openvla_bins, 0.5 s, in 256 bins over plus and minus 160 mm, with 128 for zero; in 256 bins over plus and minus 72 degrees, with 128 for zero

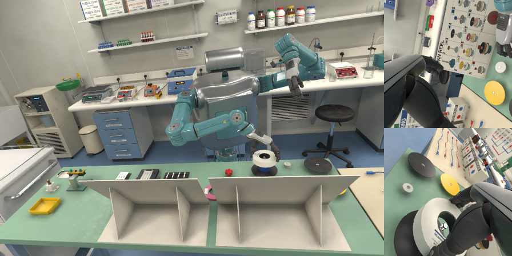R 326 128 1013, 18 91 37, 86 3 -51, 96, tips 14 -11 123, 21 106 124, 4 104 126. L 448 -146 927, 54 82 17, 46 -46 76, 96, tips 15 26 115, 21 -120 115, 4 -120 117. Base. Camera 715, -14 -89 -44

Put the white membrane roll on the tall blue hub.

133 159 144 128 128 128 228 129 122 128 129 131 127 127 132 129 128 128 128 128 128 128 255 128 128 128 128 128 128 128 128 128 128 128 128
